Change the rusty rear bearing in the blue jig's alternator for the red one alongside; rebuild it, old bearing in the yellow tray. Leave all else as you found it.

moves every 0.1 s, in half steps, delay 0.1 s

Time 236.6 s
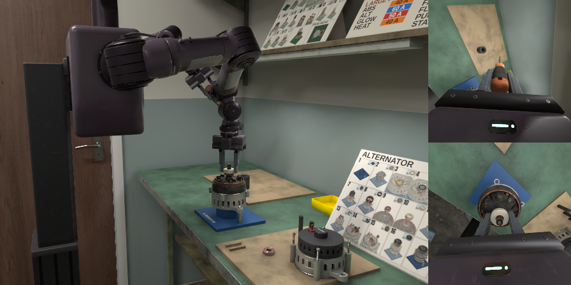C510 R512582561500600500593500464039e514481494 L499519625559577526580440498032e390476630

R499478498
R499472498
R499462496
R500452493
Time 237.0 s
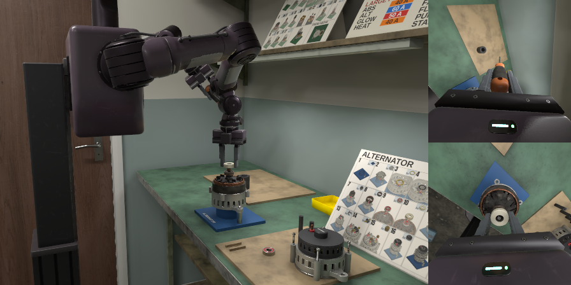C510 R512577562500600500593500464039e514478493 L499519624559577526580440498032e390476630

R503446486e498468487
R508454473e503468476
R516466460e511480466
R524488447e516490457
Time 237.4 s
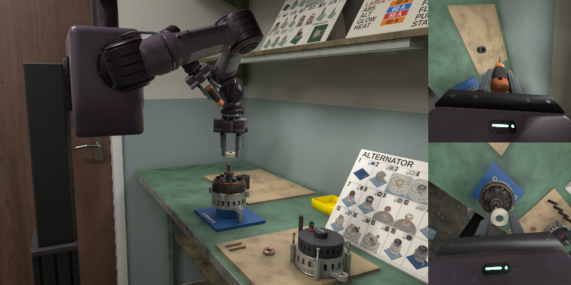C510 R513567558500600500593500464039e515472489 L499519625559577526580440498032e390476630

R529510436e521500449
R535532427e523512445
R537552421e523522442
R535564420e522526444
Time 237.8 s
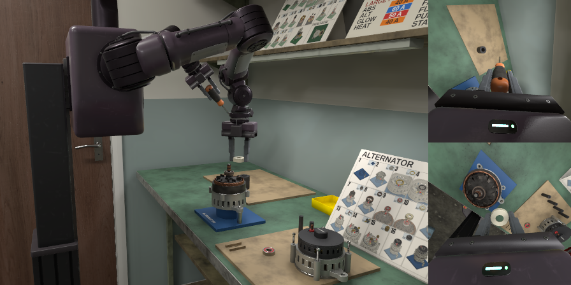C510 R520571544500600500593500464039e519471477 L499519624559577526580440498032e390476630

R533570421
R533572424
R534572426
R533574428
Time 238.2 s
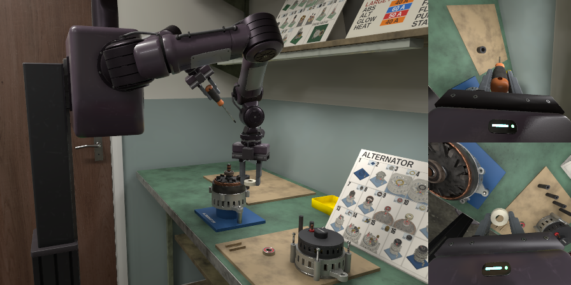C510 R528587527500600500593500464039e524478465 L499519624559577526580440498032e390476630

R531578432
R527582440
R520584452e506562477
R515578465e501570480 Le506498501
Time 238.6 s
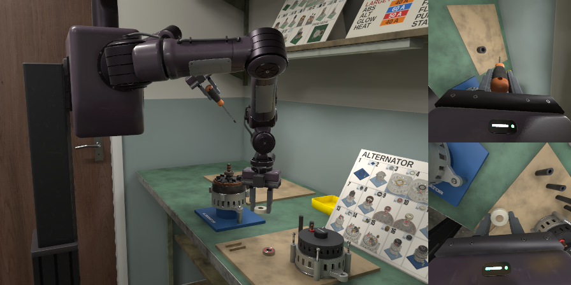C510 R535604514500600500593500464039e525487456 L499519624559577526580440498032e390476630

R508568477502500499500e498570487
R504552488e495556489
R501538494
R501524497
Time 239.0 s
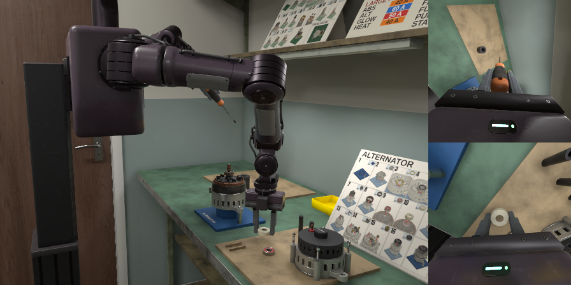C510 R537618510500600500593500464039e525502452 L499518624559577526580440498032e390477631

R499516498
R497512499
R498512497
hold
